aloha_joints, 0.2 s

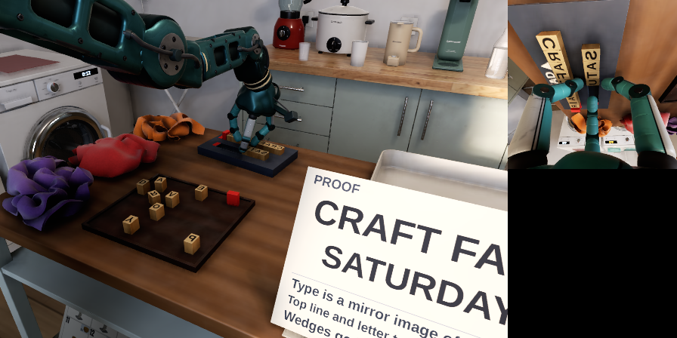R joints 0 56 35 -11 -58 -134, 712 25 52, 5 29 -96, -79 60 14, 30, tips 0 -25 153, 22 13 153, -16 9 150. Torso joints 689. Base. Camera 1 -355 406, 79 39 -47, 45 -89 2
[0.001, 0.979, 0.611, -0.189, -1.017, -2.331, 0.20, 0.000, -0.025, 0.153, 0.022, 0.013, 0.153, -0.016, 0.009, 0.150, 0.689, 0.000, 0.000, 0.000]

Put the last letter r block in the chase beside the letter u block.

[0.002, 0.973, 0.674, -0.181, -1.072, -2.343, 0.21, 0.000, -0.025, 0.153, 0.022, 0.012, 0.152, -0.020, 0.012, 0.152, 0.689, 0.000, 0.000, 0.000]
